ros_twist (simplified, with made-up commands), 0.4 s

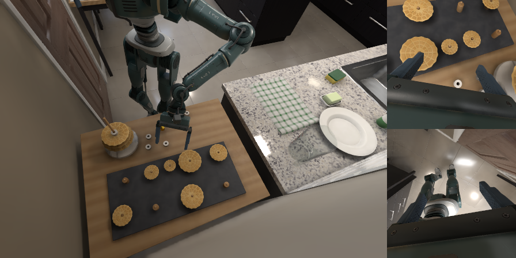R 234 -169 364, 0 0 -100, 0 -100 0, 110. L 479 463 107, 63 19 -75, 29 -96 0, 110. Base. Camera 709 637 758, -45 -17 -88, -47 88 7

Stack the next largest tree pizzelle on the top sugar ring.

right_twist: {linear: {x: 0.000, y: 0.000, z: 0.000}, angular: {x: 0.00, y: 0.00, z: 0.00}}
right_gripper: {position: 0.110}
left_twist: {linear: {x: 0.009, y: 0.187, z: -0.065}, angular: {x: -0.03, y: 0.10, z: 0.00}}
left_gripper: {position: 0.110}
cmd_vel: {linear: {x: 0.000, y: 0.000}, angular: {z: 0.000}}
